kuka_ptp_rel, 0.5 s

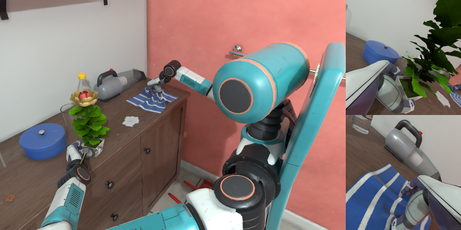R joints 64 44 -33 69 50 -70 7, 706 -401 15, -1 0 -100, 100 0 -1, 62, tips 15 5 122, 21 80 123, 4 86 123, -12 86 120, -28 88 105. L joints 85 54 -99 98 118 4 38, 645 95 44, 14 -93 -34, -99 -14 -2, 54, tips 16 -10 123, 21 -80 123, 4 -76 123, -12 -73 119, -28 -74 108. Torso joints 264. Camera 48 513 659, 41 -72 -56, -85 -53 6

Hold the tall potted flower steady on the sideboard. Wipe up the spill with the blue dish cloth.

R: PTP_REL {A1 0.10, A2 0.01, A3 0.02, A4 -0.12, A5 0.05, A6 -0.03, A7 -0.12}
R: GRIP(45.1)
R: SET_thumb({thumb_x -0.6, thumb_y 6.6, thumb_z 0.2})
R: SET_index({index_x -0.1, index_y -7.7, index_z -0.2})
R: SET_middle({middle_x 0.0, middle_y -6.3, middle_z -0.2})
R: SET_ring({ring_x 0.1, ring_y -7.3, ring_z 0.0})
R: SET_little({little_x 1.0, little_y -0.6, little_z 0.4})
L: GRIP(39.1)
